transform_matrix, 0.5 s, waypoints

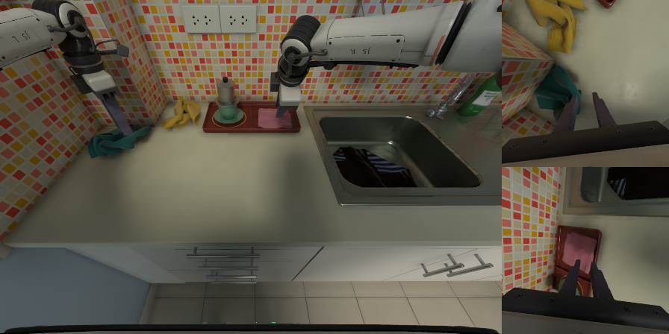R 679 -94 109, 52 0 -85, -85 0 -52, 25. L 604 390 93, -2 4 -100, -69 -73 -1, 36. Base. Head 0 49. Camera 148 0 428, 66 0 -75, 0 -100 0
right matrix: 0.002 -0.852 0.523 0.679 -1.000 -0.002 0.001 -0.094 0.001 -0.523 -0.852 0.109; gripper: 0.025
left matrix: 0.727 -0.686 -0.023 0.604 -0.685 -0.727 0.036 0.390 -0.042 -0.010 -0.999 0.093; gripper: 0.036
base: 0.000 0.000 0.000
head: 0.001 0.851

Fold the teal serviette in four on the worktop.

right matrix: 0.002 -0.852 0.523 0.679 -1.000 -0.003 0.000 -0.094 0.001 -0.523 -0.852 0.109
left matrix: 0.871 -0.491 -0.009 0.606 -0.491 -0.871 -0.003 0.406 -0.006 0.007 -1.000 0.075
head: 0.001 0.848
